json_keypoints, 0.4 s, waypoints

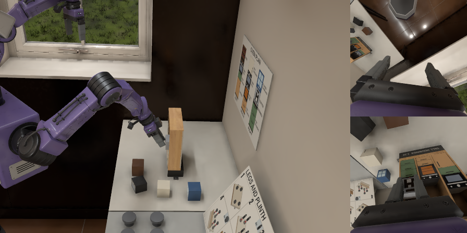R 604 -295 181, 36 -35 -87, 70 71 0, 29. L 527 202 565, 0 0 -100, 0 100 0, 94. Base. Camera -315 -1151 1069, 65 56 -51, 67 -74 5
{"right": {"points": [561.1, -253.5, 285.4, 586.4, -313.0, 181.3, 621.3, -277.8, 181.4]}, "left": {"points": [526.6, 202.4, 685.1, 526.6, 259.3, 565.0, 526.6, 145.3, 565.1]}, "base": [0.0, 0.0, 0.000]}

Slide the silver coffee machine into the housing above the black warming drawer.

{"right": {"points": [573.2, -265.8, 285.5, 598.8, -325.2, 181.5, 633.6, -290.1, 181.7]}, "left": {"points": [526.7, 202.2, 685.1, 526.7, 259.3, 565.1, 526.7, 145.3, 565.0]}, "base": [-0.1, 0.0, 0.000]}
